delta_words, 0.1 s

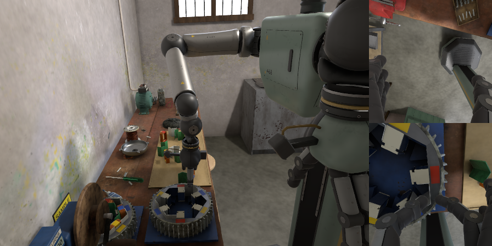R -3 551 766, -5 100 5, 0 -5 100, 10, tips 0 -13 144, 23 84 142, 0 15 146, -23 84 142. L 186 249 266, 0 100 0, -16 0 99, 126, tips 0 76 145, 23 -74 147, 0 -74 147, -23 -74 147. Base. Camera 649, -2 38 93, 100 4 0

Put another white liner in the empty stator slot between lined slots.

R left 4 up 27 away 17 cw 1 open 6t500495500i500515489m500502501r500515489 L right 0 tipaway 0 B500500500
